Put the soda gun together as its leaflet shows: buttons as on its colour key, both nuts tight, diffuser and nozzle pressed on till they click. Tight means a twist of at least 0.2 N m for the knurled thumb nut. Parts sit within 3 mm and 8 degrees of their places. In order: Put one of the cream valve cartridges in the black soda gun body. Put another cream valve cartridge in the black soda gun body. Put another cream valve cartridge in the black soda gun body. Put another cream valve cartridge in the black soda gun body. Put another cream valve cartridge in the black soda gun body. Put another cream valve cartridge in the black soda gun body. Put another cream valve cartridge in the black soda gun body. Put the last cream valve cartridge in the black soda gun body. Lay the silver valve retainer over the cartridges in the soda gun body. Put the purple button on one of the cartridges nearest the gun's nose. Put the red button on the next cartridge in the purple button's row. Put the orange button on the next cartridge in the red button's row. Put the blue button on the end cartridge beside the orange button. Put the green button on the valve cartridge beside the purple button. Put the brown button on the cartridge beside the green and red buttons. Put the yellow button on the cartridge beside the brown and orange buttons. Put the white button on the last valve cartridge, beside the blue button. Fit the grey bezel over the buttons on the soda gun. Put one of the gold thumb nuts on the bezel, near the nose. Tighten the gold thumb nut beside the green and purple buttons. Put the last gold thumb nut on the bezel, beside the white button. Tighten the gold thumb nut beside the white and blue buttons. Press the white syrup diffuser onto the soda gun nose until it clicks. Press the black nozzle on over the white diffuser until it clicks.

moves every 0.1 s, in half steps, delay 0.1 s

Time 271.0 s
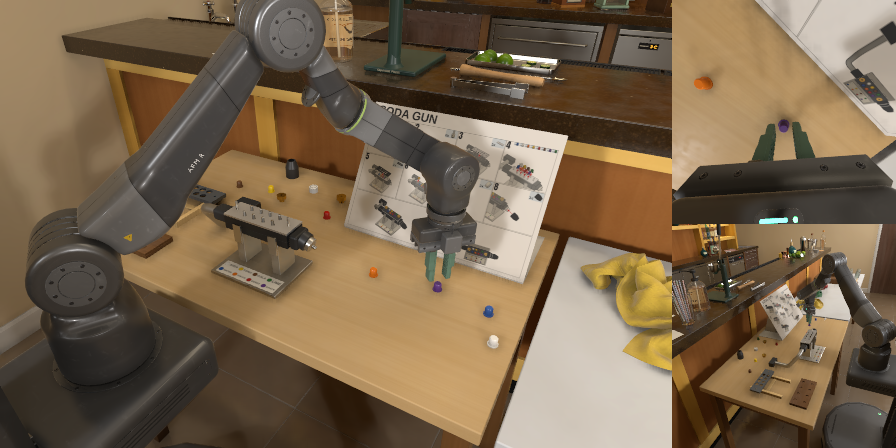C533 R550657435500600500597500525024e483537420

hold
hold
hold
R494496500
hold
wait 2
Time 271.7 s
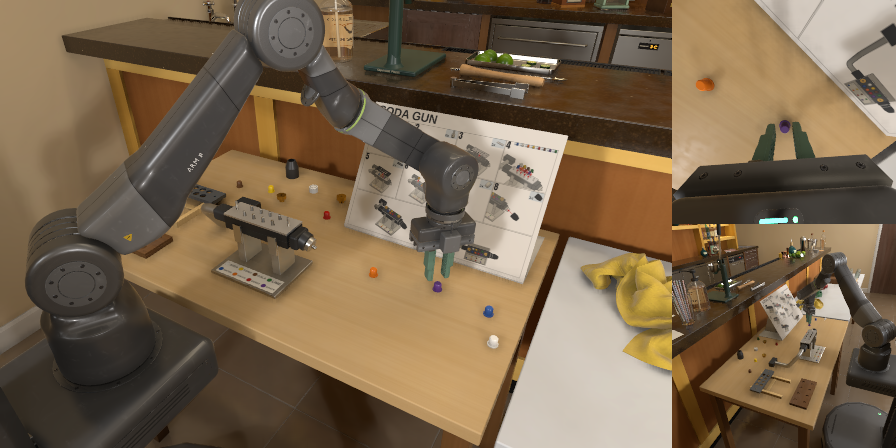C533 R550657435500600500597500525024e482536420

R498506499
R499512498
R499514498
R498514499
R498510499
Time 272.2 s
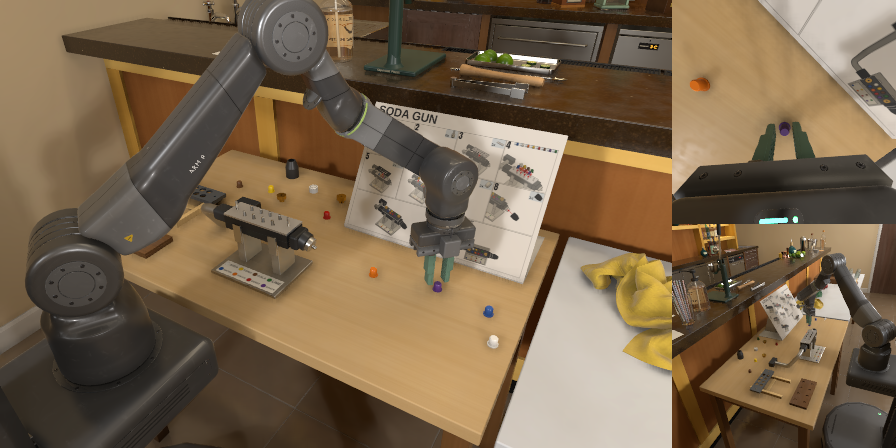C533 R550660435499600500597500525024e484538420

R498506499
hold
hold
hold
R498498499500500500476
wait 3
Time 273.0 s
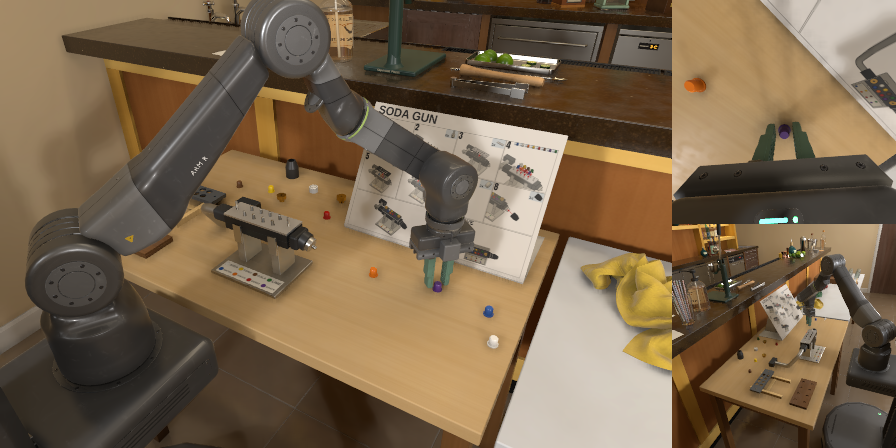C533 R550661435499600500597501525024e484539421

hold
hold
R496486499
R496466499
R494442500
